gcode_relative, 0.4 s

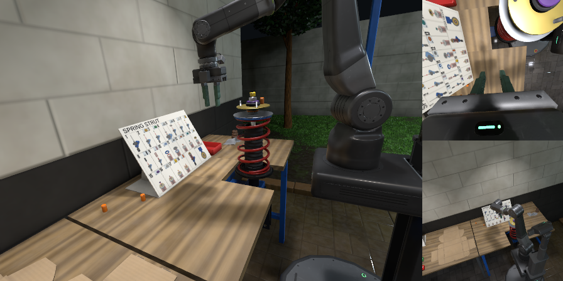R 510 109 333, 0 -6 -100, -100 1 0, 32. Base. Camera 165 751 418, 47 -83 -30, -88 -47 -8

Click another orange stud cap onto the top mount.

G91 G1 X42.2 Y77.9 Z-52.3 A-0.9 B0.0 C10.5 S31.8
